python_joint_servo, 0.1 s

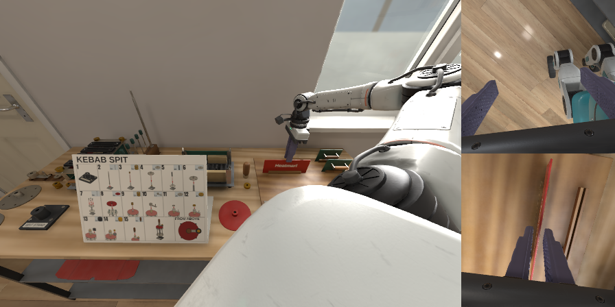R joints 41 109 -66 86 -73 69 -61, 251 -668 110, 0 0 -100, 61 -79 0, 17. L joints 12 127 26 129 -38 92 -135, 248 279 365, 0 0 -100, 0 -100 0, 128. Torso joints 339. Base. Head -52 38. Camera 123 -68 561, 49 -62 -61, -79 -61 0
right.servo_j([0.712, 1.906, -1.148, 1.497, -1.267, 1.200, -1.068])
right.gripper.move(0.017)
left.servo_j([0.208, 2.223, 0.451, 2.254, -0.656, 1.602, -2.356])
left.gripper.move(0.128)
torso.move(0.339)
base.move(0.000, 0.000, 0.000)
head.move(-0.909, 0.658)

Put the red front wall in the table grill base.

right.servo_j([0.700, 1.884, -1.184, 1.489, -1.272, 1.147, -1.068])
